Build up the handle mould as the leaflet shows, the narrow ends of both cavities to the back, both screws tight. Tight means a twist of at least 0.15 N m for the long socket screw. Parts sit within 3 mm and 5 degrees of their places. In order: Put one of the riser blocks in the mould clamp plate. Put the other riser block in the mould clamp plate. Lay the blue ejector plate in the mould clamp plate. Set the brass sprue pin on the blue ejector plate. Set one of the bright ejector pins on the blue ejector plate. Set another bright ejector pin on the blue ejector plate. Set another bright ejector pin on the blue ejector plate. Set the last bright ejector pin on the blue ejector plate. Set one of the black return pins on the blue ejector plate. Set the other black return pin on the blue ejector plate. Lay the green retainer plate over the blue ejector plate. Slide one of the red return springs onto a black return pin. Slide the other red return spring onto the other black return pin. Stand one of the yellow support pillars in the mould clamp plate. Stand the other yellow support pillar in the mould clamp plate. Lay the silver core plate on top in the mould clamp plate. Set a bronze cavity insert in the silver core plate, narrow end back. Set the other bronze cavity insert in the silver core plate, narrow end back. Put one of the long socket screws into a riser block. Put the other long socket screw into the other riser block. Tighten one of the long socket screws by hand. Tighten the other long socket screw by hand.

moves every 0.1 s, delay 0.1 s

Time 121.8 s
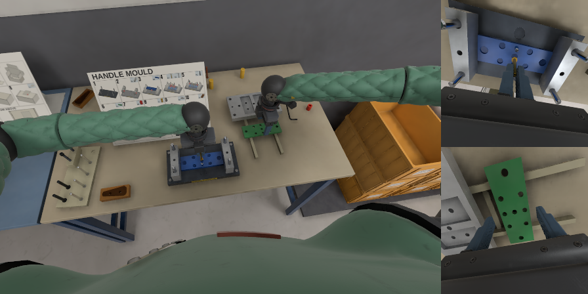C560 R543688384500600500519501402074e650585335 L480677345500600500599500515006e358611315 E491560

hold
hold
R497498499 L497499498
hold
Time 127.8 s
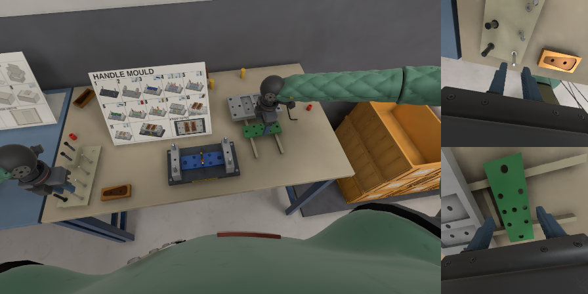C560 R543689385500600500519500402074e650586336 L371675310500600500599500515026e303559222 E491560

L501511498
L501517498
L501519499
L501515499
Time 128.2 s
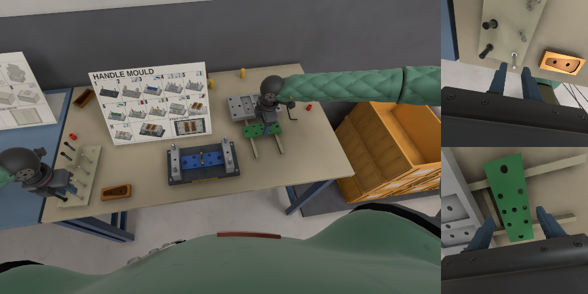C560 R543688385500600500519500402074e650586336 L370679309500600500599500515026e303561223 E491560

L501508499
L501503499
L501500499
hold
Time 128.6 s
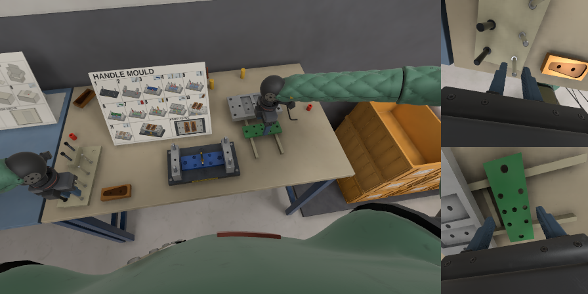C560 R543688385500600500519500402074e650586336 L371685309500600500599500515026e304563225 E491560

L501498499501500500474
hold
hold
hold
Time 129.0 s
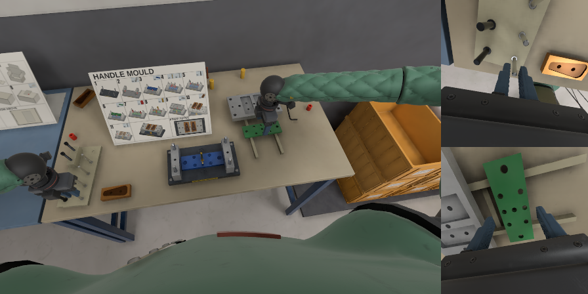C560 R543688385500600500519500402074e650586336 L370685309500600501599500515007e303563225 E491560

hold
hold
L501488499
L501476499
L504460500
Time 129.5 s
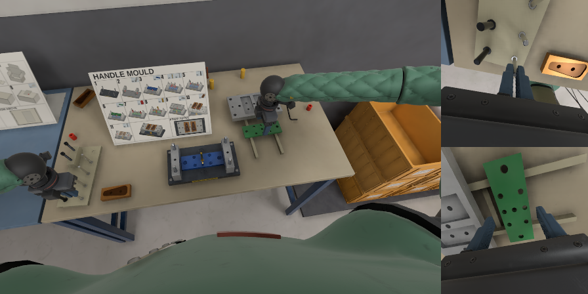C560 R543689385500600500519500402074e650586336 L371683309500600501599500515006e303562224 E491560

L511452502
L525457508
L539467514
L549480518e503522546
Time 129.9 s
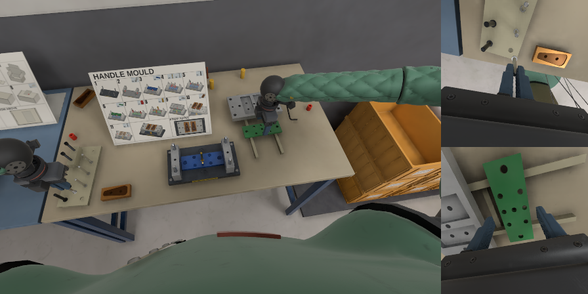C560 R543688385500600501519501402074e650586336 L375666311500600501599500515006e303558222 E491560

L554489520e505525556
L554493520e509529559
L556493518e512530560
L555493517
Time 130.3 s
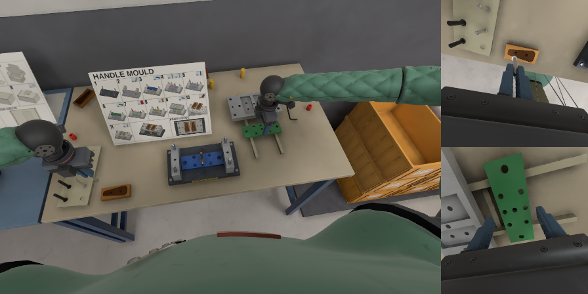C560 R543689385500600500519500402074e650586336 L396661319500600501599500515006e305567241 E491560

L556492518
L556493519
L555493519
L555493519e530524562
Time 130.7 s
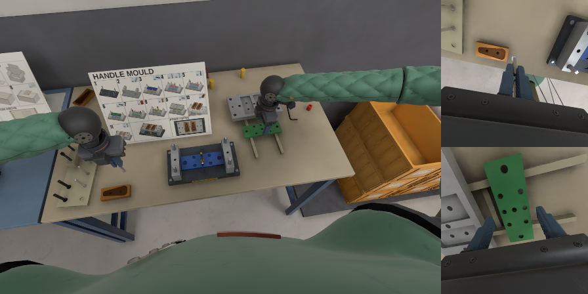C560 R543688384500600500519501402074e650586336 L419658327500600501599500515006e312579264 E491560

L555493519e534521562
L554493519e536520559
L554493518e539520556
L553493518e541518553
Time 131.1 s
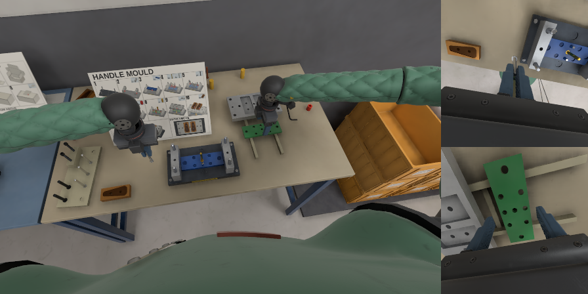C560 R543689384500600500519500402074e650586335 L441656335500600500599500515006e325588289 E491560

L554493518e545516552
L554493518e546514549
L554493518e547513545
L552497518e548512541
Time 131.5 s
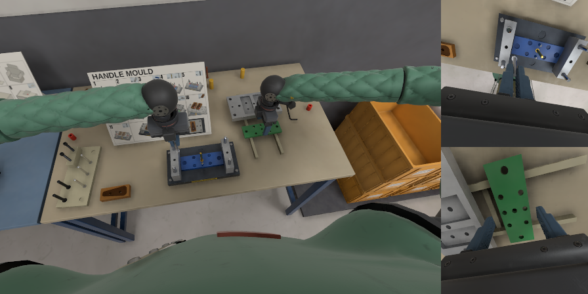C560 R543688384500600500519500402074e650586335 L461653342500600500599500515006e343595310 E491560

L548503517e546512534
L537519513e537517521
L524535508e526521509
L510544502e514523498
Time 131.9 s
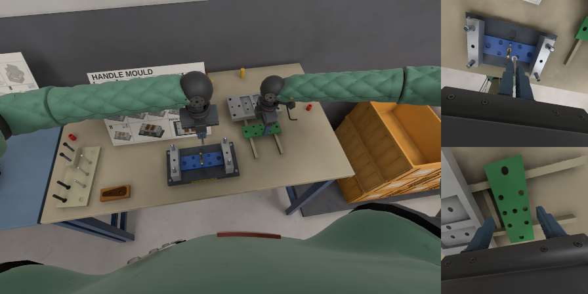C560 R542689384500600500519500402074e649586335 L484656350499600500599501515006e361601324 E491560

L501544500e507521493
L498534498e504515493
L499521498
L500508499
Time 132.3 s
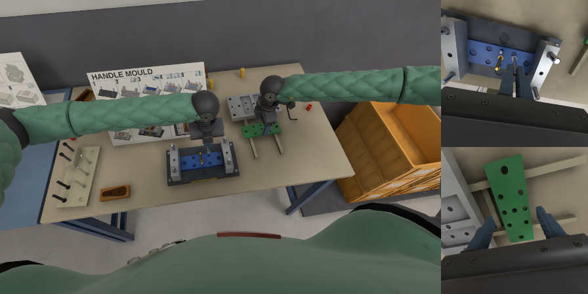C560 R542688384500600500519501402074e649586335 L487673351500600500599500515006e364609322 E491560

L499502499
L499499499
hold
hold
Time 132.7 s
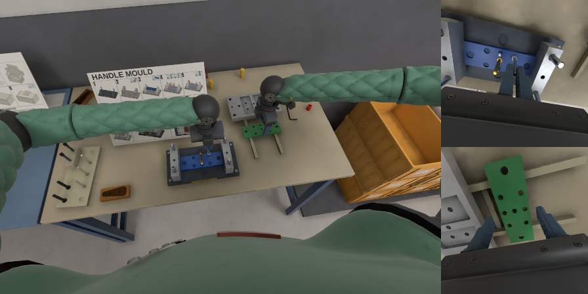C560 R542689384500600500519500402074e649586335 L487676351500600501599500515006e365610321 E491560

hold
L498498498
L497498498
hold
hold
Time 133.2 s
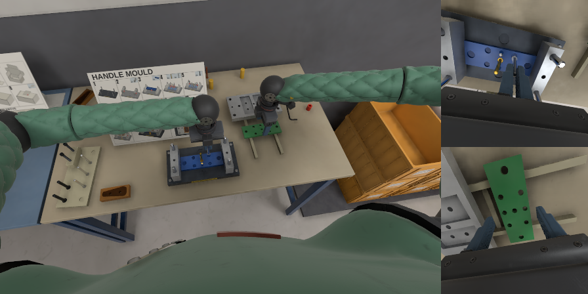C560 R542689384500600500519500402074e649586335 L486676351500600501599500515006e364610321 E491560

L499504499
L500509499
L500511499
L499508499
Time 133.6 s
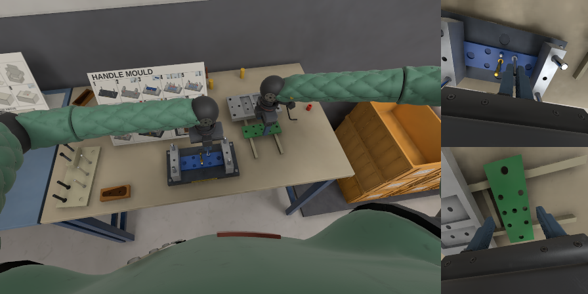C560 R542689384500600500519500402074e649586335 L486678351500600501599500515006e364611321 E491560

L499504499
hold
hold
L499500499500500500516
hold
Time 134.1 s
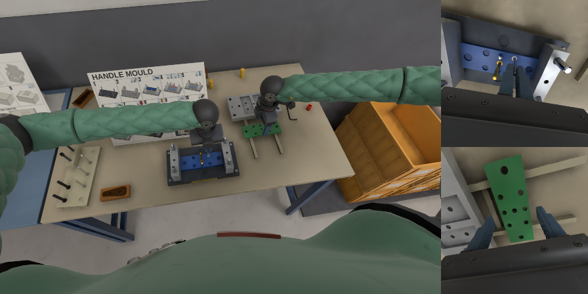C560 R542689384500600500519501402074e649586335 L486680351500600501599500515006e365612320 E491560

hold
hold
hold
hold
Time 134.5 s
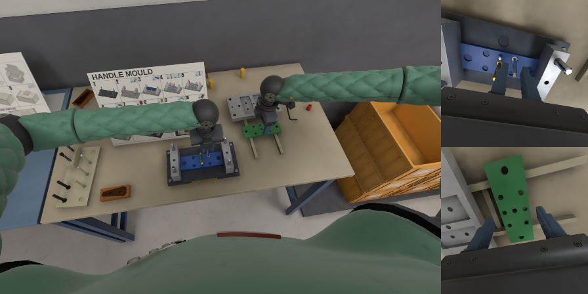C560 R542689384500600500519500402074e649586335 L486681351500600501599500515022e365612320 E491560

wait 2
L500488499
L498476498
L489464497e489482504
L478460493e479477498
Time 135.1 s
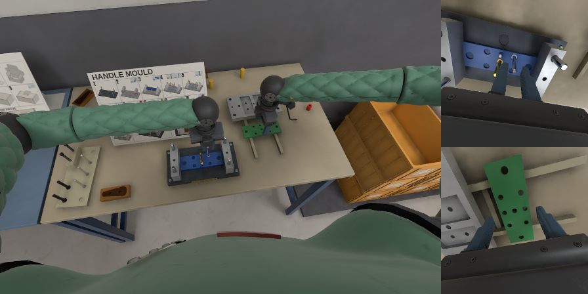C560 R542689384500600500519500402074e649586335 L486676351500600501599500515022e364610321 E491560

L463470489e467479485
L450484486499500500504e458482473
L442494484e453483465
L442498484e455484461
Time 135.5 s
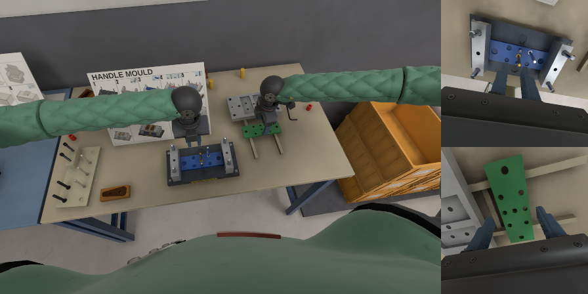C560 R542689384500600500519500402074e649586335 L472664347500600501599500515026e350601314 E491560

L444499484e458483459
L444499485e459481457
L444499485e461480455
L444499484e464479454
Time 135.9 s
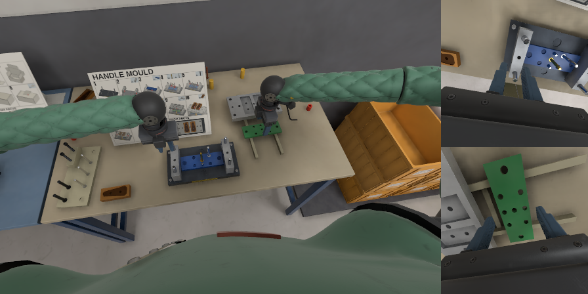C560 R543688384500600500519501402074e650586335 L449664342500600500599500515026e332594297 E491560

L444499484e467478452
L442499484e469477450
L443499485e473476451
L443499484e476476450
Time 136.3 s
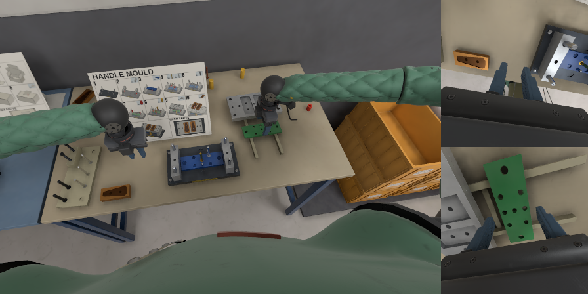C560 R543688384500600500519501402074e650586335 L425664336500600500599500515026e317584275 E491560

L444499485e480476452
L444499485e483476453
L445499485e486477454
L446499485e489478456
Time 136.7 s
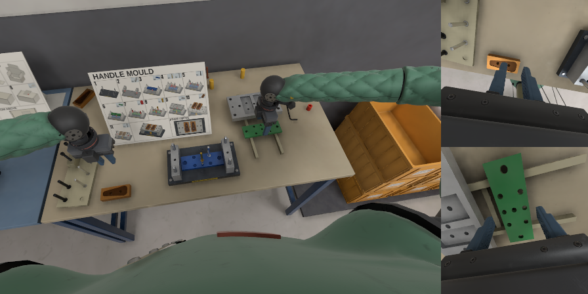C560 R543688384500600500519500402074e650586336 L401664330500600500599500515026e307573253 E491560

L443500484e492478457
L447503485e495481464
L456514487
L469524491
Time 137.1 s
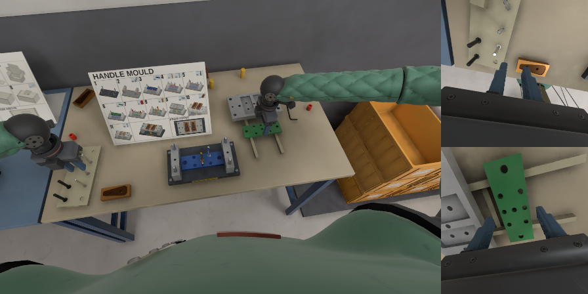C560 R543688385500600501519501402074e650586336 L378665324500600500599500515026e303563233 E491560

L484524496
L495517499
L500509499
hold
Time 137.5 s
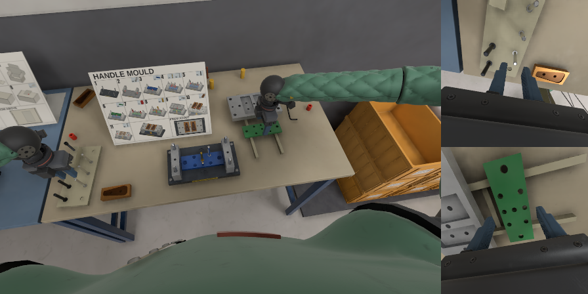C560 R543688385500600500519500402074e650586336 L369674322500600500599500515026e304563230 E491560

L501498498
hold
hold
hold
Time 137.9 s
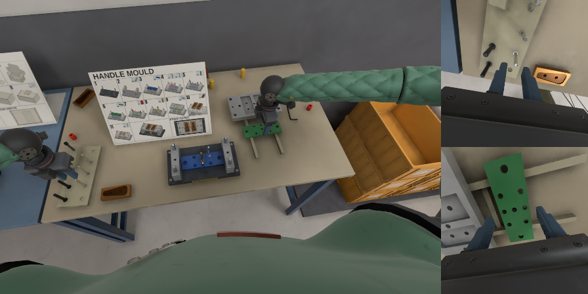C560 R543688385500600500519501402074e650586336 L369675322500600500599500515026e303563230 E491560

L502499500
L504498500
hold
hold
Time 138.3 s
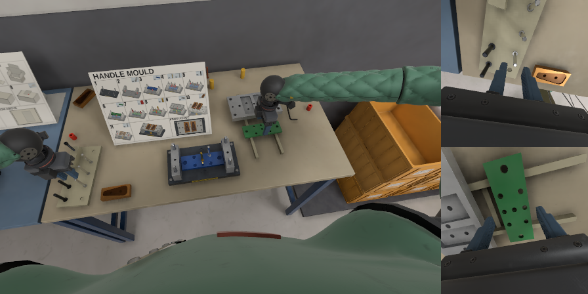C560 R543688385500600500519500402074e650586336 L369675322500600500599500515026e304563230 E491560

L501499499
hold
L501500499
L501506499
L501512499
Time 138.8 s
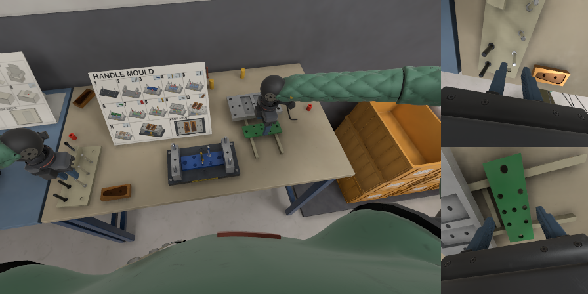C560 R543688385500600500519500402074e650586336 L370675322500600500599500515026e303563230 E491560

L501517499
L501518499
L501513499
L501507499
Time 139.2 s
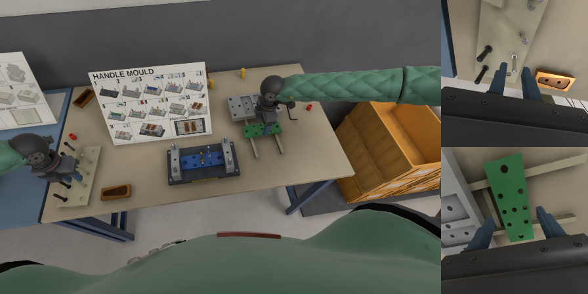C560 R543688385500600500519500402074e650586336 L370681322500600500599500515026e304566233 E491560

hold
hold
L501498499500500500474
hold
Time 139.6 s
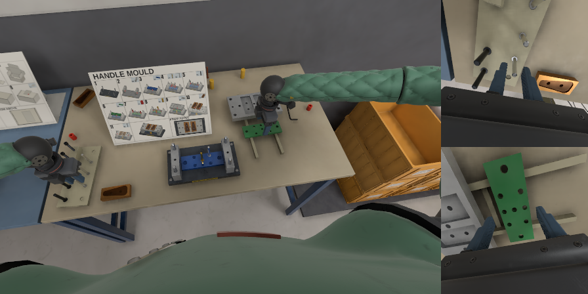C560 R543688385500600500519500402074e650586336 L370685322500600500599500515026e304567233 E491560

hold
hold
hold
hold
L501489499
